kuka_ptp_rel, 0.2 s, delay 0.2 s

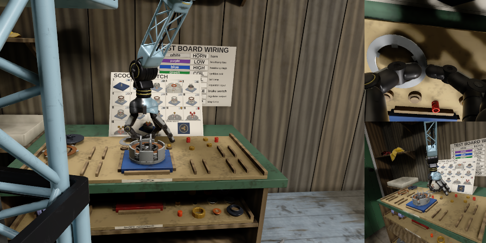R joints 26 83 36 90 101 -37 -55, 721 5 24, 0 -1 -100, 34 -94 1, 5, tips 0 -18 158, 30 112 167, 0 10 159, -30 112 166. Torso joints 800. Camera -282 -303 405, 95 15 -28, 16 -99 4

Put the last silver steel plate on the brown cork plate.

PTP_REL {A1 0.13, A2 -1.00, A3 0.68, A4 1.51, A5 0.10, A6 -0.73, A7 -2.18}
GRIP(0.0)
